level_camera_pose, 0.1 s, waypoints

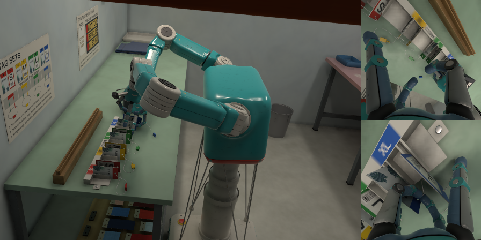R -154 768 1373, -17 98 -8, 98 17 -4, 0, tips 0 -5 110, 84 0 118, 0 6 110, -75 0 122. L -151 602 1185, -20 96 18, -98 -21 6, 24, tips 0 19 111, 94 0 111, 0 -19 111, -96 0 108. Base. Camera 788, 4 46 89, 100 -8 0
R461692593483598492598517496000t500500500i500500500m500500500r500500500 L462651546480596518402479506024t500500500i500500500m500500500r500500500 B500500500

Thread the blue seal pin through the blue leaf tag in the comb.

Rt500508493i501500500m500487490 L462650546480596518402479506023i503500497
